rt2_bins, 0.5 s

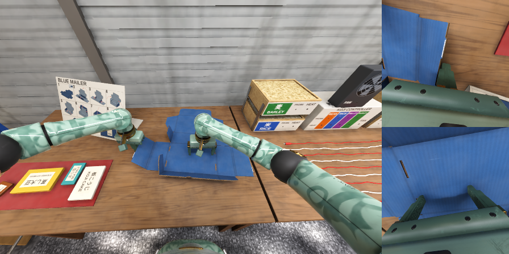R 503 -51 15, 3 0 -100, -1 100 0, 103. L 513 273 29, 0 0 -100, 8 100 0, 0. Base. Head 0 46. Camera 148 0 568, 70 0 -72, 0 -100 0

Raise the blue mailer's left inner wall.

0 128 128 128 128 128 128 14 125 78 135 128 128 128 254 128 128 128 128 128
